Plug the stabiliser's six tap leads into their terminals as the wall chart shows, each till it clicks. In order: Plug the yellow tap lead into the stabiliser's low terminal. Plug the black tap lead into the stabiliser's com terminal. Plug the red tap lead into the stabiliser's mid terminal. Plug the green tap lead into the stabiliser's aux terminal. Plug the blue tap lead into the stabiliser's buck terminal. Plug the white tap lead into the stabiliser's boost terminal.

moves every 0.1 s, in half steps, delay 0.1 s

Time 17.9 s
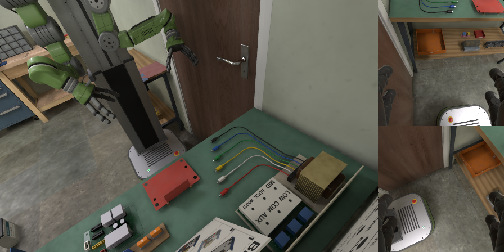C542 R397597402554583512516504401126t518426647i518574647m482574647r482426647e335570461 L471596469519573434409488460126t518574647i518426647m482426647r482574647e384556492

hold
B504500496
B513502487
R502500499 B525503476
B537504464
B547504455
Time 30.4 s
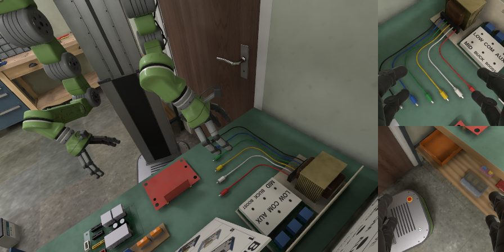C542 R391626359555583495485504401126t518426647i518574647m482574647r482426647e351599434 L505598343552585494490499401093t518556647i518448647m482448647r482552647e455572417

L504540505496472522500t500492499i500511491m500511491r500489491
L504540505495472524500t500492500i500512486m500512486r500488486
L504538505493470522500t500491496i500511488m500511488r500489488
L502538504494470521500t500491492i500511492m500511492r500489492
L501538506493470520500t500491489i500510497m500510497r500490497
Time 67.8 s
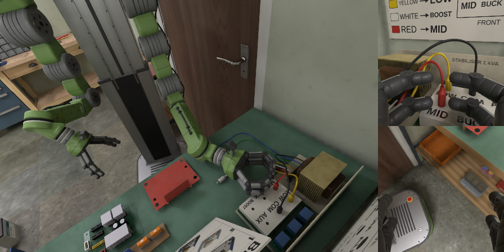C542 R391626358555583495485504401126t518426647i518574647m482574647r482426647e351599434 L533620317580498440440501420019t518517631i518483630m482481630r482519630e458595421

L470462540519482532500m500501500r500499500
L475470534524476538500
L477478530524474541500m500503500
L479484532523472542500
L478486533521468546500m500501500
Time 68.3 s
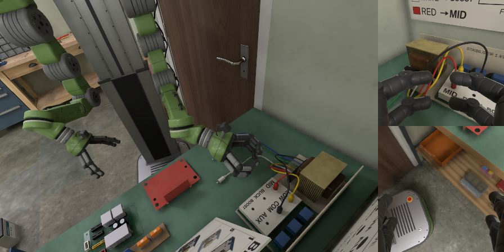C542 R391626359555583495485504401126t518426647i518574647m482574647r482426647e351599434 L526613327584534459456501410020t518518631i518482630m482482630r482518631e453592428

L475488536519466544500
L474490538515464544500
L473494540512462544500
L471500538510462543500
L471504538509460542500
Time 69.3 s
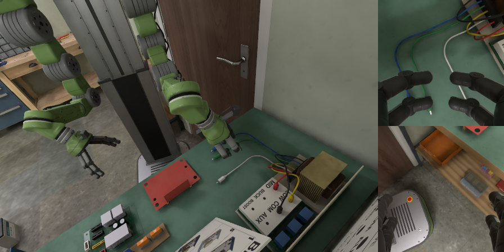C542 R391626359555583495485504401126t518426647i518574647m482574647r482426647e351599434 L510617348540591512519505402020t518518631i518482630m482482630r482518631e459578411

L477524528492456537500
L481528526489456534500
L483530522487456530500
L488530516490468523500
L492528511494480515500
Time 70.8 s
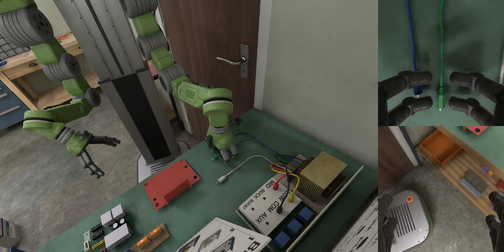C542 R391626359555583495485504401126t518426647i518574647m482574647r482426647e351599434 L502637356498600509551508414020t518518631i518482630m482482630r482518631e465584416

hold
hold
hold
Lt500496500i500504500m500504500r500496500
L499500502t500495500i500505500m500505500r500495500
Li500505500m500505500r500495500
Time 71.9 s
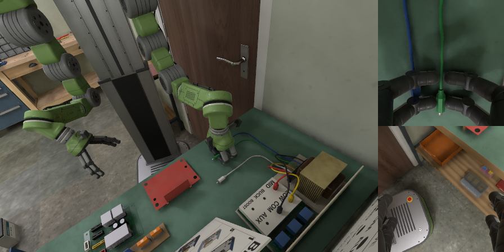C542 R391626359555583495485504401126t518426647i518574647m482574647r482426647e351599434 L502639356498600509551508414006t518511631i518490631m482488631r482513631e465585417

Lt500496500i500504500
Lt500496500i500505500
Lt500496500i500506500
Lt500495499
Lt500495496i500508494m500506497r500494497
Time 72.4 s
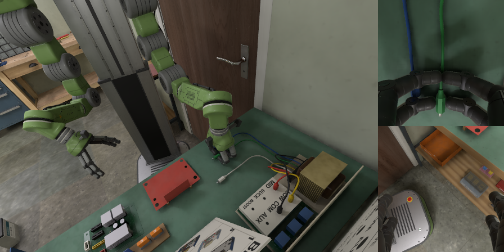C542 R391626359555583495485504401126t518426647i518574647m482574647r482426647e351599434 L502639356498600509551508414000t518507632i518494632m482486630r482514630e465585417

Lt500487490i500519485m500518490r500482490
Lt500481484i500528475m500526482r500474482
Lt500480482i500529473m500527480r500473480
hold
hold
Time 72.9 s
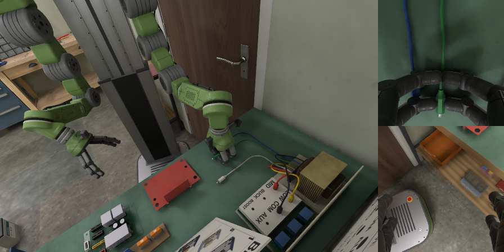C542 R391626359555583495485504401126t518426647i518574647m482574647r482426647e351599434 L502639356499600509551508414000t518507632i518494632m482489629r482511629e465585417

Lt500480483i500530473
hold
hold
L499472502
L500446500501504498500
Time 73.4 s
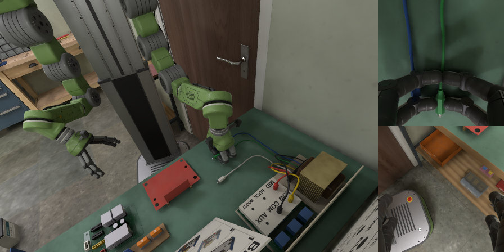C542 R391626359555583495485504401126t518426647i518574647m482574647r482426647e351599434 L502639356498600509551508414000t518506632i518494632m482489629r482511629e465585417

L502432494506518489500
L503430490510532480500
L503432482510538473500
L504440481510540470500
L505446476508542469500
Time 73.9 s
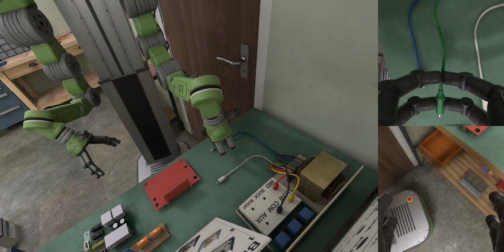C542 R391626359555583495485504401126t518426647i518574647m482574647r482426647e351599434 L504622353514598512534507406000t518506632i518494632m482489629r482511629e463578414

L508452473506542469500
L508456469502540467500
L509462464498540466500
L510470460496540465500
L511474458494540465500
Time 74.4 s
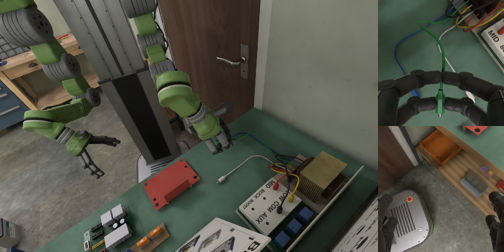C542 R391626359555583495485504401126t518426647i518574647m482574647r482426647e351599434 L506610346543590506501506400000t518506632i518494632m482489629r482511629e457577413

L513480452492538464500
L514486448488538463500
L515492444485538464500
L517498440482536464500
L520504437479536464500
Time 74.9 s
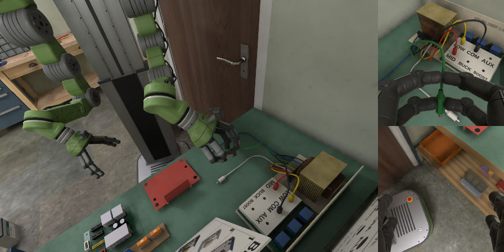C542 R391626359555583495485504401126t518426647i518574647m482574647r482426647e351599434 L511604330569568476464504407000t518507632i518494632m482489629r482511629e453583417

L522510434476534465500
L524514431474534465500
L526518429471532466500
L526526432468530466500t501479482
L526528435467530468500
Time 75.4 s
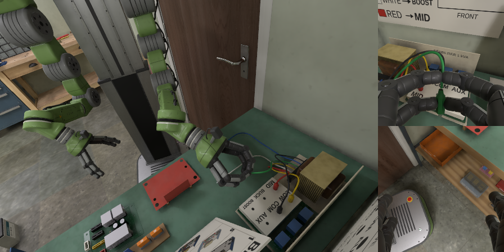C542 R391626359555583495485504401126t518426647i518574647m482574647r482426647e351599434 L517606310574536443439502421000t518507632i518494632m482489629r482511629e453590420

L521528448474524475500
L516524465479518482500
L515520474479514484500
L515520474482512487500
L514522471487508490500
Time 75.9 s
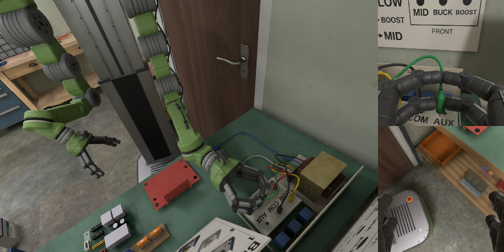C542 R391626359555583495485504401126t518426647i518574647m482574647r482426647e351599434 L522611296567506426426501433000t518506632i518494632m482489629r482511630e458593415

L517524470494506495500
L513514480
hold
hold
L498496503
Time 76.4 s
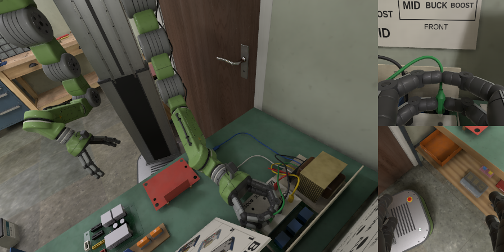C542 R391626358555583495485504401126t518426647i518574647m482574647r482426647e351599434 L525616289563497422422500437000t518506632i518494632m482489629r482511630e462589406

hold
hold
hold
L499504502
L498510503
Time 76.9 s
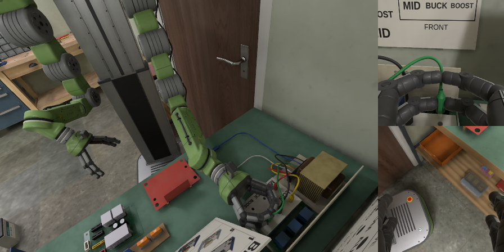C542 R391626359555583495485504401126t518426647i518574647m482574647r482426647e351599434 L525616289562497422422500437000t518506632i518494632m482489629r482511630e462589406

L498512503
L499512502
L499510502
L499512502
L499512502
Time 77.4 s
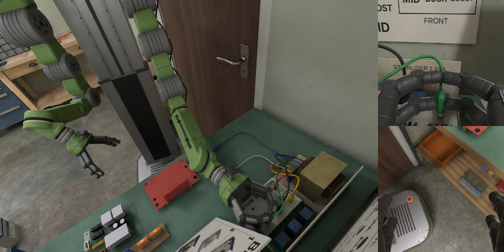C542 R391626359555583495485504401126t518426647i518574647m482574647r482426647e351599434 L525620290562497422422500437000t518506632i518494632m482489630r482511630e462588404

L498514503
L498518503
L498518503
L496520505
L496522505
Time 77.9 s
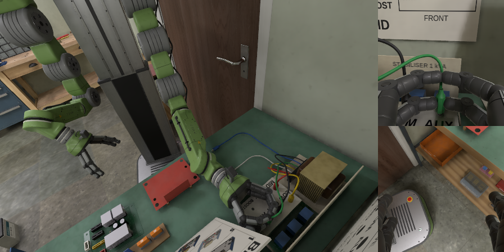C542 R391626359555583495485504401126t518426647i518574647m482574647r482426647e351599434 L525621289563496422422500437000t518506632i518494632m482489630r482511630e463586402

L496520505
L496518505
L496522505m500527479
L496524505
hold
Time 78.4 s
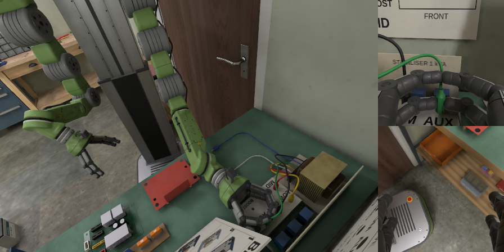C542 R391626359555583495485504401126t518426647i518574647m482574647r482426647e351599434 L525622289563496422422500437000t518506632i518494632m482489630r482511630e464585400

hold
L500500500502500501500
L498498503
hold
L496498505500500500500
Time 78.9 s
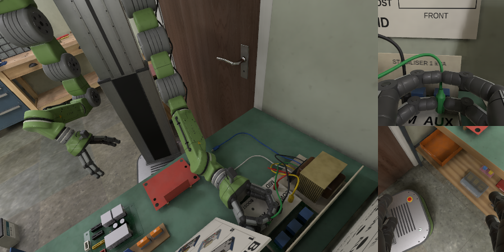C542 R391626359555583495485504401126t518426647i518574647m482574647r482426647e351599434 L525622289563497422422500437000t519506632i518494632m482489630r482511630e463587402

hold
Lr500473479
Lt500480483
L498500503t500486488i500522481m500521486r500480486
L499502502t500499495i500505493m500507495r500493495
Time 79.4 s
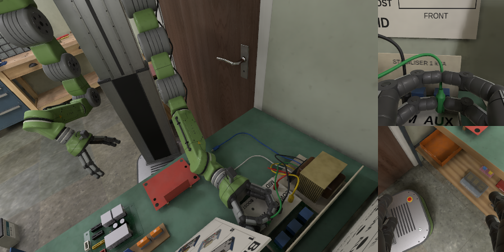C542 R391626359555583495485504401126t518426647i518574647m482574647r482426647e351599434 L525622290563496422422500437000t518506632i518494632m482489630r482511630e463587403

Lt500508498i500492498m500497500r500504500
L496502505t500510499i500489498m500495500r500505500
L488496516t500509501i500488500m500495501r500506501
L480486530500498500500t500504501i500494501m500496501r500504501
L476478545506496505500t500500501i500499501m500498501r500501501
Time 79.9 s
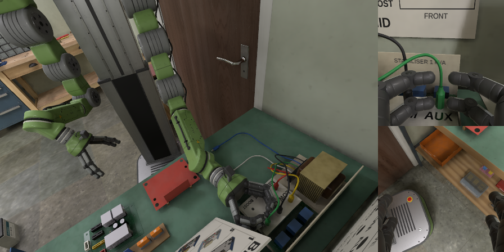C542 R391626358555583495485504401126t518426647i518574647m482574647r482426647e351599434 L523622292563497422422500437017t518517630i518484630m482484630r482516630e462588405

L476468549512492511500t500499500m500500501
Re502500497 L477468548516490515500m500501500r500499500e474504555
Re501500496 L482474541522484521500e480480533
Re501500496 L487478540525480526500e486470519
L487478540527478530500
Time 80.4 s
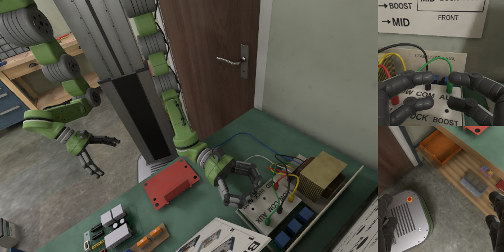C542 R391626359555583495485504401126t518426647i518574647m482574647r482426647e351599434 L518616304569517430429500430016t518516630i518484631m482484631r482516631e455592421

L488480549529472534500
L485484556528470536500
L486486562527468538500
L485490566523464540500
L486494569520462540500
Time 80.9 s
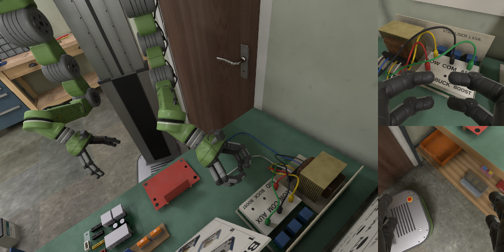C542 R391626359555583495485504401126t518426647i518574647m482574647r482426647e351599434 L515613319572555457449500414016t518516630i518484631m482484631r482516631e453585422

L487498570517460538500
L487500570514460538500
L486504572511458538500
L486506572510456537500
L487510570507456538500
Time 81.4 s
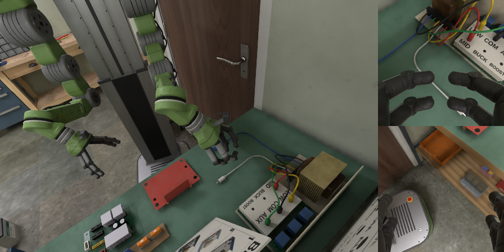C542 R391626359555583495485504401126t518426647i518574647m482574647r482426647e351599434 L510614339556582489482499402016t518516630i518484631m482484631r482516631e454578419

L488514569502456537500
L486516565501454536500
L487518560498454536500
L489522554495454534500
L490524550492454531500
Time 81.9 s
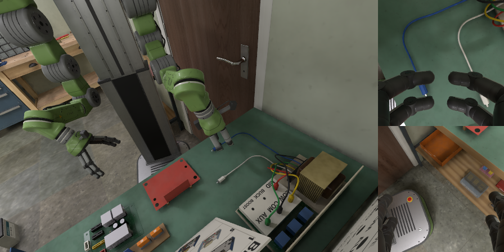C542 R391626359555583495485504401126t518426647i518574647m482574647r482426647e351599434 L505619357527596505521499402016t518516630i518484631m482484631r482516631e458575422

L490526543490454530500
L490528537488454529500
L492528527490466520500
L495526516494480511500
L497516510498490506500
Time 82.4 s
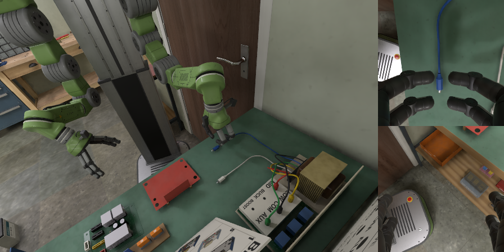C542 R391626359555583495485504401126t518426647i518574647m482574647r482426647e351599434 L502627366502600501555500416016t518516630i518484631m482484631r482516631e459579428

hold
L499500502
hold
L499500502t500502500i500498500m500498500r500502500
L500510500498500499500
L502522501
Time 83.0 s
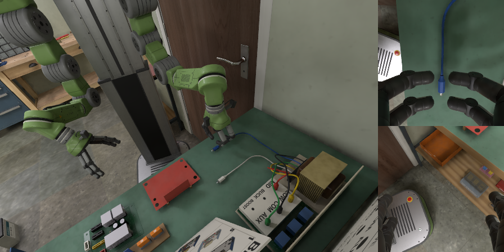C542 R391626359555583495485504401126t518426647i518574647m482574647r482426647e351599434 L502629366500600500557500418018t518517630i518483631m482483631r482517631e459580428

L502534501
L502542501
L500538500
L499526502
L499512502
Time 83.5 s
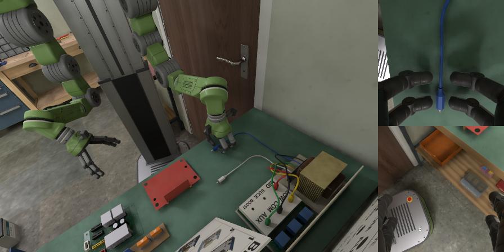C542 R391626359555583495485504401126t518426647i518574647m482574647r482426647e351599434 L502638366500600500557500418020t518518630i518482631m482482631r482518631e459584429

hold
hold
Lt500497500i500503500m500503500r500497500
Lt500494500i500505500m500505500r500495500
L499500502i500505500m500505500r500495500
Lt500496500i500505500m500505500r500495500
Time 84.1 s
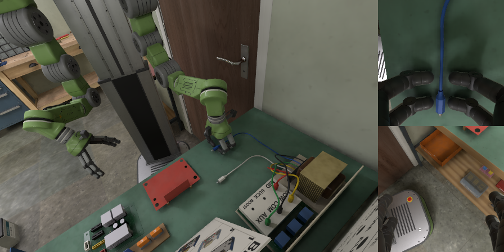C542 R391626359555583495485504401126t518426647i518574647m482574647r482426647e351599434 L502639366500600500557500418015t518515630i518484631m482484631r482516631e459584429

Lt500497500i500505500m500505500r500495500
Li500505500m500500499r500500499
Lt500497500i500505500m500500499r500500499
Lt500496500i500505500
Lt500496500i500505500
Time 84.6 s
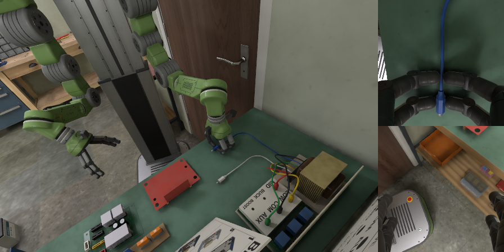C542 R391626359555583495485504401126t518426647i518574647m482574647r482426647e351599434 L502639366500600500557500418002t518510631i518492631m482486631r482514631e459584429

Lt500496500i500506500
Lt500495499i500506499
Lt500497497i500507496m500505498r500495498
Lt500489491i500518487m500517490r500483490
Lt500482485i500527477m500526482r500474482
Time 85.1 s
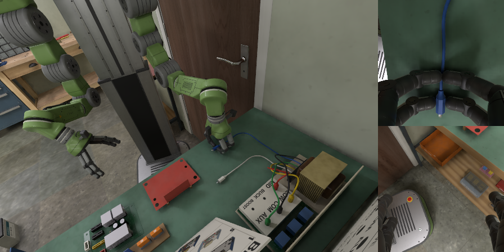C542 R391626359555583495485504401126t518426647i518574647m482574647r482426647e351599434 L502639366501600500557500418000t519508632i518493633m482487631r482513631e459584429

Lt500480484i500529474m500528479r500473479
hold
hold
hold
hold
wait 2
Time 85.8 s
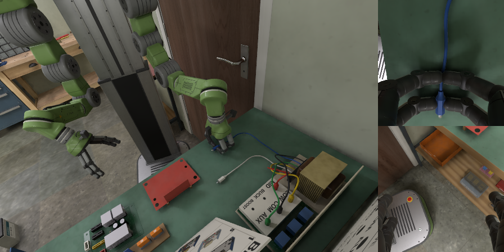C542 R391626359555583495485504401126t518426647i518574647m482574647r482426647e351599434 L502639366500600500557500418000t519507631i518495631m482489630r482511629e459584429

hold
L499470502
L500442500501504498500
L502428494506518489500
L504426488513534480500
L508430483516542472500
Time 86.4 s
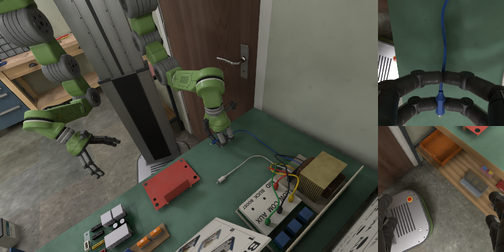C542 R391626359555583495485504401126t518426647i518574647m482574647r482426647e351599434 L503630366504600501552499415000t519507631i518495631m482489630r482511629e459581428

L507436480516542469500
L508444476512542467500
L510450470509542464500
L511456466505542464500
L513462462503540462500
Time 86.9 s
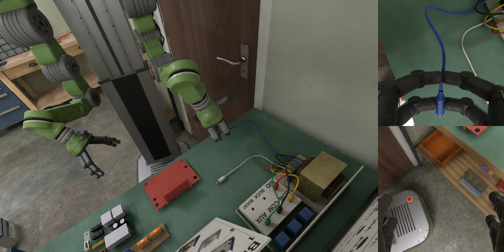C542 R391626359555583495485504401126t518426647i518574647m482574647r482426647e351599434 L507612358538592504511500401000t519507631i518495631m482489629r482511629e456575425

L516470459500538460500
L518476453497538460500
L520486447494538461500
L520490443490538460500
L523498440486536459500
